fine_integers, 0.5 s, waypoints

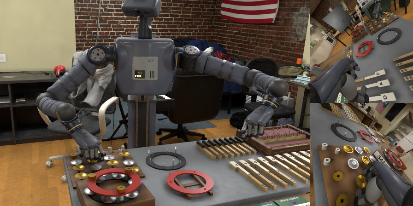R 487 -223 15, 0 5 -100, 58 81 4, 30, tips 16 16 107, 16 78 109, 6 44 74, -10 40 66, -21 39 59. L 559 384 131, 0 0 -100, -50 87 0, 32, tips 16 -14 108, 16 -79 109, 6 -44 74, -10 -41 66, -21 -39 60. Base. Camera 1655 -98 584, -96 9 -27, 9 100 3
48731,-22317,1451,-9522,-29737,-753,2976,1610,1591,10750,1605,7758,10866,588,4375,7403,-1008,4017,6587,-2133,3928,5932,55902,38433,13133,-8127,30322,-44,3179,1558,-1446,10782,1564,-7881,10857,605,-4369,7395,-978,-4055,6587,-2146,-3889,5956,0,0,0

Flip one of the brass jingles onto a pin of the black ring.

48734,-22324,1461,-9521,-29739,-753,2082,1635,2038,10650,1635,7092,10756,590,4377,7414,-1008,4018,6562,-2188,3952,5876,55899,38430,13139,-8127,30322,-41,3205,1549,-1426,10783,1513,-7912,10810,606,-4370,7477,-982,-4059,6669,-2146,-3895,5982,-4,0,-1
